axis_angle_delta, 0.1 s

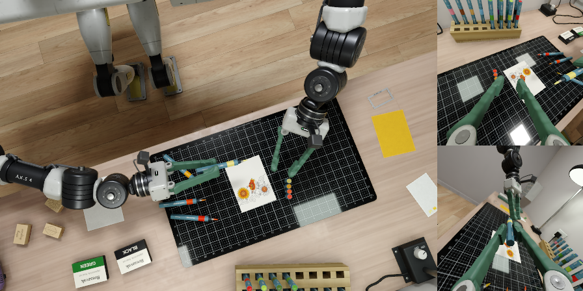R 624 261 128, -5 100 -8, 70 9 71, 12. L 652 443 106, 63 -35 -70, -48 -87 0, 30. Camera 678 268 899, -14 2 -99, 17 99 0

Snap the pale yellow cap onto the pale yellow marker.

right position: 0.0 0.0 0.0; gripper: 0.0
left position: 0.8 1.9 -1.3; rotation: -0.07 -0.19 0.98 12.8
